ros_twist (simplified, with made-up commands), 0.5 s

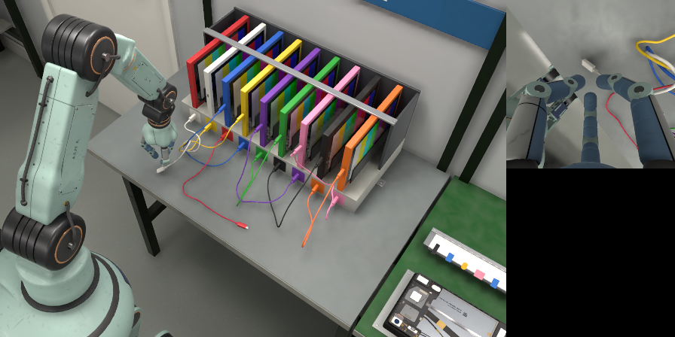R 387 126 82, -5 10 -99, 49 -86 -11, 17, tips 0 -17 146, 14 9 147, -15 8 146. Base. Camera -179 -655 1205, 48 38 -79, 61 -79 -1

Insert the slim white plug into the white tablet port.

twist: {linear: {x: 0.000, y: 0.000, z: -0.020}, angular: {x: 0.04, y: -0.05, z: 0.18}}
gripper: {position: 0.014}
thumb: {thumb_x: 0.000, thumb_y: 0.004, thumb_z: -0.001}
index: {index_x: -0.008, index_y: -0.003, index_z: -0.003}
middle: {middle_x: 0.007, middle_y: -0.002, middle_z: -0.002}
cmd_vel: {linear: {x: 0.000, y: 0.000}, angular: {z: 0.000}}
